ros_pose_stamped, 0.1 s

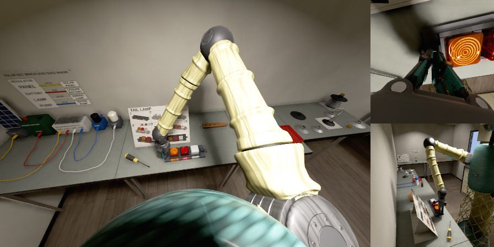R 579 -64 46, 1 -1 -100, -67 -74 0, 10. Base. Head -22 46. Camera 125 -30 807, 64 -26 -72, -37 -93 0
pose: {position: {x: 0.5791, y: -0.0644, z: 0.0455}, orientation: {x: 0.933, y: -0.359, z: 0.004, w: 0.002}}
gripper: {position: 0.0097}
base: {forward: 0.0000, left: 0.0000, turn_left: 0.000}
head: {pan: -0.383, tilt: 0.804}

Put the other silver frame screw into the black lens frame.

pose: {position: {x: 0.5860, y: -0.0603, z: 0.0453}, orientation: {x: 0.830, y: -0.557, z: 0.004, w: -0.001}}
gripper: {position: 0.0069}
base: {forward: 0.0000, left: 0.0000, turn_left: -0.001}
